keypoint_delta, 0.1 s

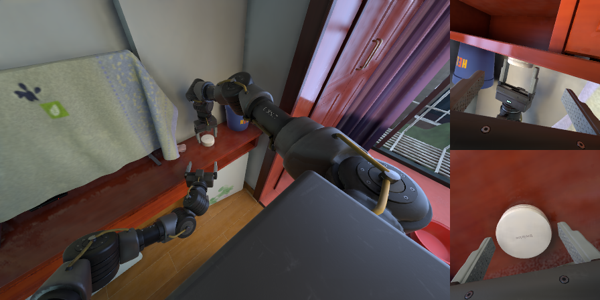R -100 576 631, 0 100 1, -87 0 -49, 90. L -106 578 442, 0 18 98, -100 0 0, 110. Camera 612, 0 73 68, 100 0 0

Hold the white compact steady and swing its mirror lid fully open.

R500503500500500499500500499 L500500500
